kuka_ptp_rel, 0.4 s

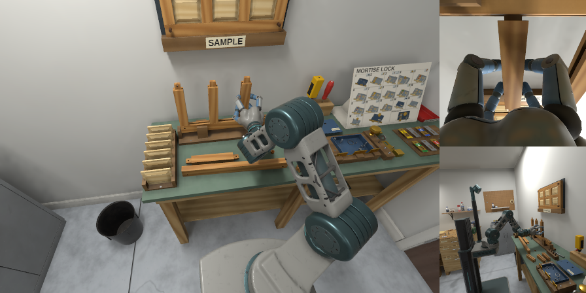R joints 64 -90 42 119 57 -59 7, 709 -65 143, 100 0 1, -1 71 71, 52, tips 0 -35 156, 36 0 156, 0 36 156, -36 0 156. Torso joints 556. Base. Head -9 49. Camera 17 151 656, 65 -10 -75, -15 -99 0

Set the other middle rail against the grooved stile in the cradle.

PTP_REL {A1 0.58, A2 -0.64, A3 1.81, A4 -1.18, A5 0.94, A6 -0.27, A7 1.08}
GRIP(38.4)
SET_thumb({thumb_x 0.0, thumb_y -16.0, thumb_z 6.1})
SET_index({index_x 25.7, index_y -1.0, index_z 14.0})
SET_middle({middle_x -1.0, middle_y 25.0, middle_z 15.0})
SET_ring({ring_x -25.0, ring_y -1.0, ring_z 14.0})
